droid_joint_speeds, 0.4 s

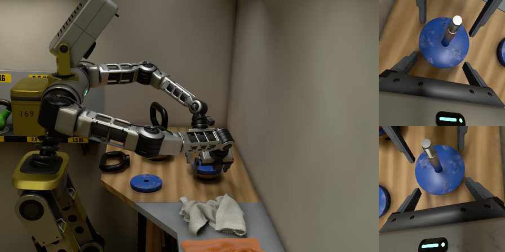R joints 76 13 -83 44 -68 72 -77, 571 -19 52, -9 56 -82, 98 18 1, 110. L joints 90 29 -111 73 -59 47 -50, 554 72 54, 10 -51 -85, -98 -18 0, 110. Torso joints 427. Base. Camera 330 -1621 813, 9 94 -34, 100 -7 6

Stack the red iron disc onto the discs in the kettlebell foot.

[0.08, 0.11, 0.03, 0.10, 0.02, 0.09, 0.04, 0.00, 0.09, 0.17, 0.06, 0.07, 0.05, 0.17, -0.13, 0.03, 0.000, 0.000, 0.000, 0.000]
